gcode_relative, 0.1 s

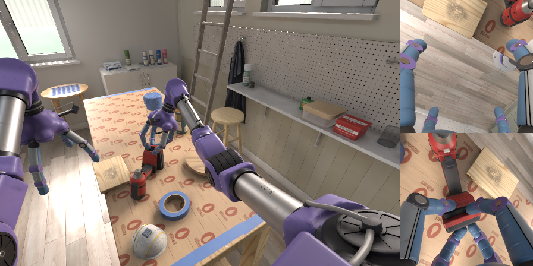R 763 -323 1035, 9 47 -88, 98 -21 -1, 45, tips 0 -41 176, 22 -10 172, -6 23 174, -24 13 172. L 737 6 1139, 0 0 -100, -42 -91 0, 195, tips 0 110 179, 110 0 179, 0 -110 179, -110 0 179. Camera 89 -55 1551, 66 -52 -54, -62 -78 0

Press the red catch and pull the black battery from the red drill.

T1 G91 G1 X0.6 Y-0.6 Z3.3 A0.6 B0.2 C-0.5 S27.1
